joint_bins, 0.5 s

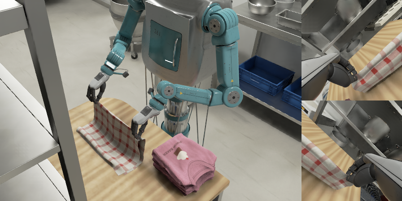R joints 13 21 -41 116 -11 -75 48, 438 -122 937, 19 0 -98, 98 0 19, 0, tips 16 44 123, 24 55 125, 5 54 124. L joints 4 23 -26 119 -4 -69 36, 437 187 937, 18 0 -98, -98 0 -18, 0, tips 16 -42 123, 23 -56 125, 4 -53 124. Torso joints 430. Base. Camera 1019 901 1848, -53 -58 -62, -74 67 0

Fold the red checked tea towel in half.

125 128 127 129 125 130 130 0 128 128 128 128 128 128 128 128 128 125 128 128 129 126 130 129 0 128 128 128 128 128 128 128 128 128 128 128 128 128
